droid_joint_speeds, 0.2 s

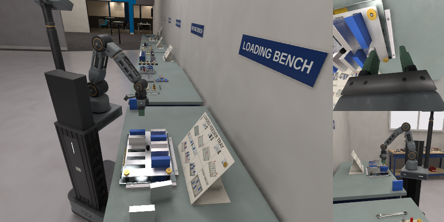R joints 86 10 129 -1 41 -26, 84 -340 190, -1 -1 -100, 86 51 -1, 50. Torso joints 589. Base. Camera -832 -908 779, 81 34 -47, 41 -91 4

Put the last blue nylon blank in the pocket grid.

[-0.78, -0.17, 0.27, 0.00, -0.10, 0.76, 0.46, 0.000, 0.000, 0.000, 0.00]
